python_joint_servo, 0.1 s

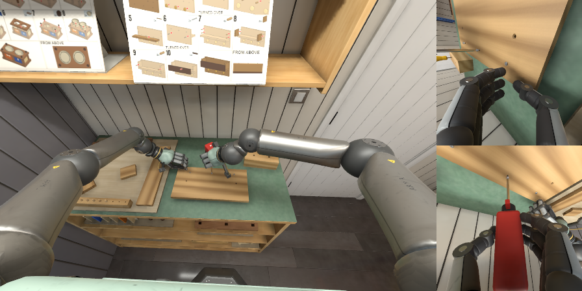R joints 73 24 -92 100 -45 -39 21, 600 54 1061, 54 36 -76, -58 82 -2, 35, tips 0 -27 144, 23 26 146, 0 26 146, -23 26 146. L joints 65 31 -91 38 -54 41 14, 635 214 928, 4 -70 -71, -4 71 -70, 13, tips 0 16 144, 23 -15 146, 0 -15 147, -23 -15 146. Torso joints 915. Base. Head 2 47. Camera 134 4 1641, 68 3 -73, 4 -100 0
right.servo_j([1.278, 0.417, -1.603, 1.750, -0.791, -0.688, 0.364])
right.gripper.move(0.035)
right.move_thumb(0.000, -0.027, 0.144)
right.move_index(0.023, 0.026, 0.146)
right.move_middle(0.000, 0.026, 0.146)
right.move_ring(-0.023, 0.026, 0.146)
left.servo_j([1.133, 0.534, -1.593, 0.662, -0.949, 0.722, 0.246])
left.gripper.move(0.013)
left.move_thumb(0.000, 0.016, 0.144)
left.move_index(0.023, -0.015, 0.146)
left.move_middle(0.000, -0.015, 0.147)
left.move_ring(-0.023, -0.015, 0.146)
torso.move(0.915)
base.move(0.000, 0.000, 0.000)
head.move(0.040, 0.820)

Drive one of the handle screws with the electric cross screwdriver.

right.servo_j([1.273, 0.416, -1.608, 1.741, -0.782, -0.685, 0.355])
right.gripper.move(0.021)
right.move_thumb(0.000, 0.013, 0.124)
right.move_index(0.023, 0.002, 0.138)
right.move_middle(0.000, 0.001, 0.137)
right.move_ring(-0.023, 0.001, 0.137)
left.servo_j([1.129, 0.521, -1.608, 0.639, -0.945, 0.736, 0.244])
left.gripper.move(0.028)
left.move_thumb(0.000, 0.031, 0.148)
left.move_index(0.023, -0.015, 0.147)
left.move_middle(0.000, -0.016, 0.146)
head.move(0.038, 0.820)
